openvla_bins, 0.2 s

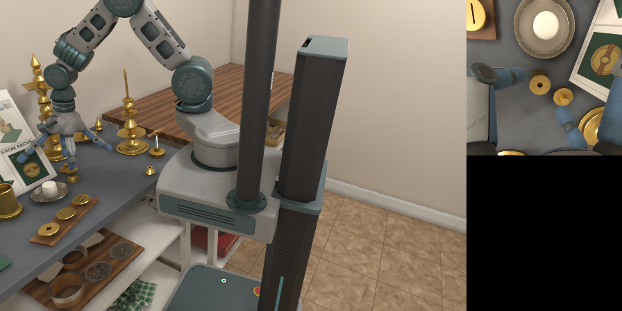R -516 6 1025, -14 89 44, -56 -44 70, 64, tips 0 -45 157, 124 0 138, 0 38 158, -124 0 139. Base. Camera 579, 6 -87 -49

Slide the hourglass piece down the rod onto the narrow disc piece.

128 128 128 128 128 128 97 128 128 128 128 128 128 128 128 128 128 128 128 128 128 128
